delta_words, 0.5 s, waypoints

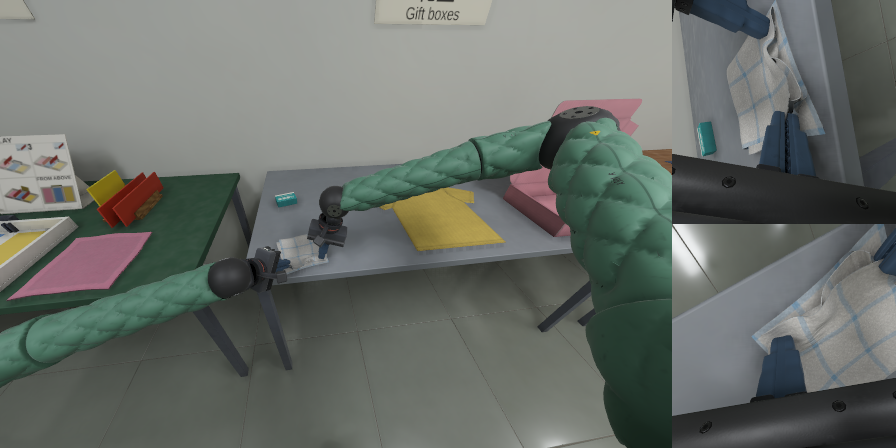R -45 534 509, -21 98 1, -97 -21 10, 0. L -156 528 463, 38 59 71, -28 81 -52, 2. Base. Camera 550, 0 62 78, 100 0 0

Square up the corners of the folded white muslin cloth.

R down 1 tipaway 0 L right 3 near 15 tipaway 0 close 2 B500500500
